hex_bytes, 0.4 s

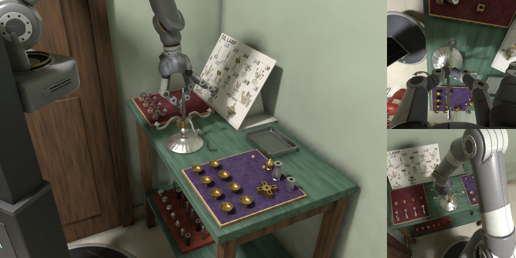R -55 555 1129, 9 100 -3, 87 -7 48, 0, tips 0 -14 175, 30 125 157, 0 8 177, -30 127 155. Base. Camera 712, 0 51 86, 100 1 0

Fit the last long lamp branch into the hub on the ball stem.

7DB7F5863800800800FFF800800800800800800800800800800800800800800800
